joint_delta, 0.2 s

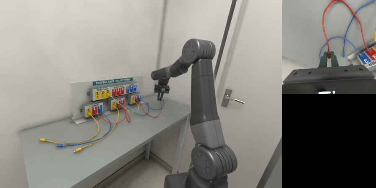R joints -9 32 76 -8 55 25, 651 2 951, 30 -7 -95, 21 98 0, 11. Torso joints 345. Base. Camera -253 387 1298, 92 -23 -31, -22 -97 8

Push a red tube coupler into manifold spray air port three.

R457489491520518452489 B500500500
